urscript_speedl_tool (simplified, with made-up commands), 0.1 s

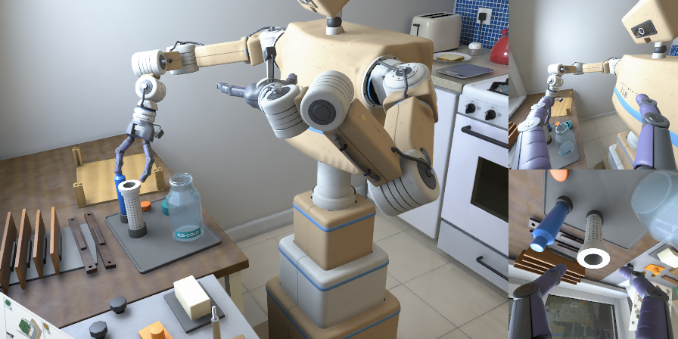R -366 574 1168, -28 86 -42, 83 0 -56, 82, tips 0 -49 146, 0 49 147. L -6 273 948, -20 7 98, 98 -2 20, 126, tips 0 75 146, 0 -74 147. Base. Camera 773, -2 45 90, 100 4 0

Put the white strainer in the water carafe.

right: speedl(in_tool([0.002, -0.002, 0.018, 0.00, 0.00, 0.00]), a=5)
right: rq_move(88)
right: set_thumb([0.000, 0.000, 0.000])
right: set_index([0.000, 0.000, 0.000])
left: speedl(in_tool([0.000, 0.000, 0.000, 0.00, 0.00, 0.00]), a=5)
left: rq_move(0)
left: set_thumb([0.000, 0.000, 0.000])
left: set_index([0.000, 0.000, 0.000])
set_base([0.000, 0.000, 0.00])
